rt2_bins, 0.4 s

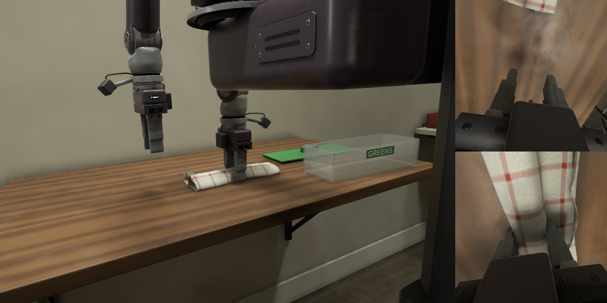R 428 6 16, 1 0 -100, 100 1 1, 41. L 422 216 122, 0 0 -100, -100 -1 0, 40. Base. Camera -251 383 250, 86 -45 -22, -47 -88 -4

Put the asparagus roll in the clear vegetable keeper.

0 128 128 128 128 128 128 155 128 128 128 128 128 128 147 128 128 128
